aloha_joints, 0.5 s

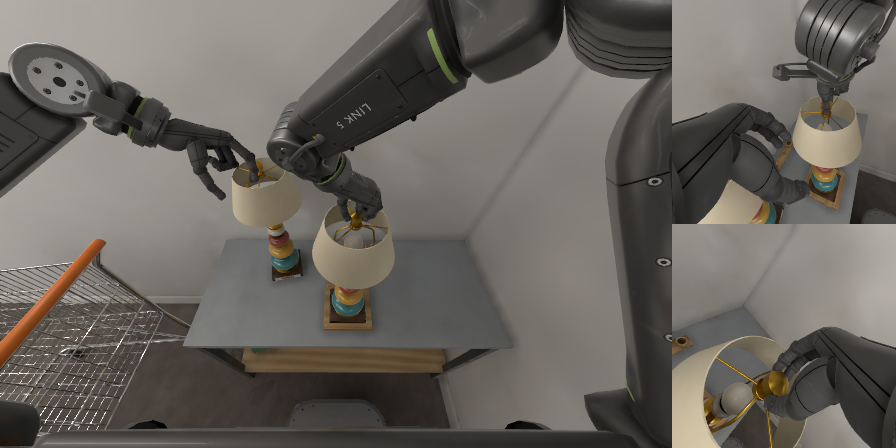R joints 142 -7 -136 99 -52 81 -33, 446 -41 484, 0 0 -100, 21 -98 0, 24, tips 12 20 105, 21 57 106, 5 56 106, -8 34 49, -18 34 43. L joints 88 66 -63 113 118 -72 17, 430 167 575, -32 -36 -88, -75 67 -1, 47, tips 12 -9 105, 20 -69 105, 5 -69 105, -8 -34 55, -18 -32 50. Torso joints 878. Base. Head 0 48. Camera 133 2 806, 67 0 -74, 0 -100 0
[1.530, 1.152, -1.097, 1.967, 2.065, -1.248, 0.299, 0.59, 0.012, -0.009, 0.105, 0.020, -0.069, 0.105, 0.005, -0.069, 0.105, -0.008, -0.034, 0.055, -0.018, -0.032, 0.050, 2.483, -0.127, -2.367, 1.729, -0.910, 1.408, -0.576, 0.30, 0.012, 0.020, 0.105, 0.021, 0.057, 0.106, 0.005, 0.056, 0.106, -0.008, 0.034, 0.049, -0.018, 0.034, 0.043, 0.878, 0.000, 0.000, 0.000, 0.001, 0.836]

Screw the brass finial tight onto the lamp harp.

[1.529, 1.152, -1.097, 1.967, 2.065, -1.248, 0.299, 0.59, 0.012, -0.009, 0.105, 0.020, -0.068, 0.105, 0.005, -0.068, 0.105, -0.008, -0.034, 0.055, -0.018, -0.032, 0.050, 2.481, 0.156, -2.234, 2.088, -1.495, 1.166, -0.969, 0.39, 0.013, 0.017, 0.105, 0.021, 0.061, 0.106, 0.005, 0.060, 0.106, -0.008, 0.034, 0.051, -0.018, 0.034, 0.045, 0.878, 0.000, 0.000, 0.000, 0.001, 0.836]
